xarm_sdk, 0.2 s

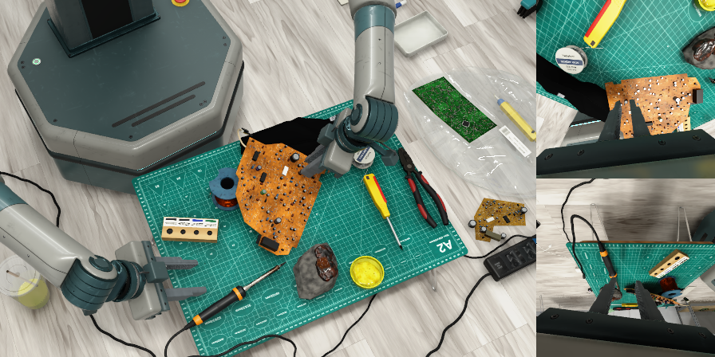R 655 -156 375, 3 64 -77, -97 21 13, 44. L 553 180 348, -32 -24 -92, 64 -77 -2, 20. Base. Camera 1090 -295 1584, -40 27 -88, 53 85 2
right.set_servo_cartesian([654.7, -156.2, 374.9, 170.0, 38.9, -108.4])
right.set_gripper_position(289)
left.set_servo_cartesian([552.9, 180.5, 347.6, -178.7, 23.5, 40.1])
left.set_gripper_position(130)
base.move(0.0, 0.0, 0.0)

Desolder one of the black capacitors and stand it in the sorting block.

right.set_servo_cartesian([696.9, -167.9, 353.8, 178.6, 38.0, -90.2])
left.set_servo_cartesian([552.9, 180.5, 347.7, -178.8, 23.5, 40.1])
base.move(-0.1, 0.1, 0.0)
